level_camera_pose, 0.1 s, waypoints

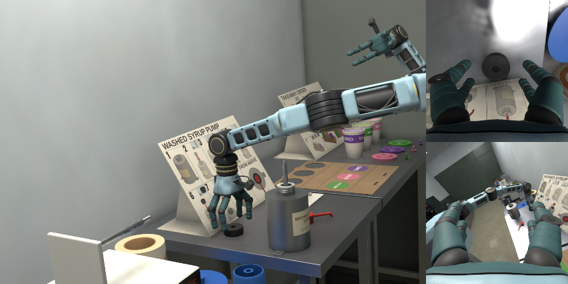R 485 133 1768, -60 7 -79, -69 44 57, 112, tips 19 -66 131, 19 66 131, -19 66 131, -19 -66 131. L 2 546 1468, 1 100 0, -71 0 -70, 84, tips 19 50 131, 19 -50 131, -19 -50 131, -19 50 131. Base. Camera 1389, -2 21 98, 100 9 0
R621533692440507421431544557112t500500500i500500500m500500500r500500500 L500637617501600500429500430084t500500500i500500500m500500500r500500500 B500500500

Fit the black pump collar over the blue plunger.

R621533692440507421430544557112 L500637617500600500429500430084t500500499i500500501m500499500
